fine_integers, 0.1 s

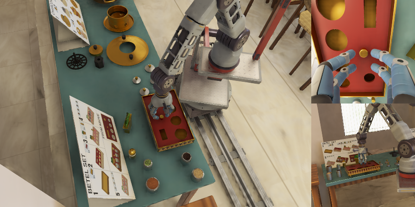R 701 -292 75, 7 4 -100, 44 -90 0, 32, tips 18 -24 146, 18 24 146, -18 26 147, -18 -24 146. Base. Camera 1305 -248 1105, -53 -6 -84, -17 99 3
70056,-29164,7523,-30386,-7024,-1151,3188,1826,-2363,14643,1842,2425,14636,-1842,2563,14704,-1842,-2396,14643,0,0,0

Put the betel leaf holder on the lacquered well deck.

70975,-31029,11420,-30537,-6037,-1757,3726,1826,-2813,14643,1842,2775,14636,-1842,2803,14648,-1842,-2796,14643,15,-1,-1
